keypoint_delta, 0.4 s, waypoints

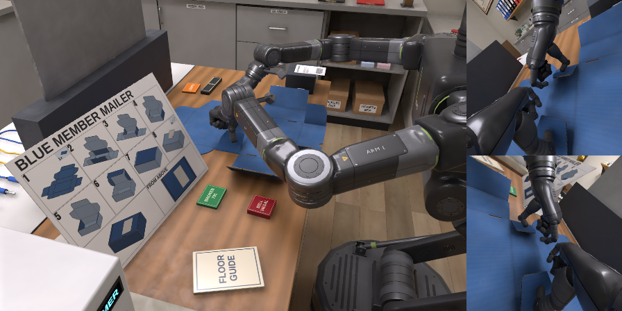R 15 614 1051, -8 99 -6, -82 -10 -56, 32, tips 15 14 107, 16 78 107, 6 43 74, -10 40 67, -22 39 60. L -17 614 947, -4 99 9, 35 10 -93, 31, tips 16 -15 107, 16 -79 107, 6 -43 74, -10 -40 66, -21 -39 60. Base. Camera 637, 0 59 81, 100 0 0

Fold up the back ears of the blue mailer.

R500506501496500496504501502t501501500m500500500r500500500l500500500 L499506500503500495499499503t500501500m500500500r500500501l500500500 B500500500
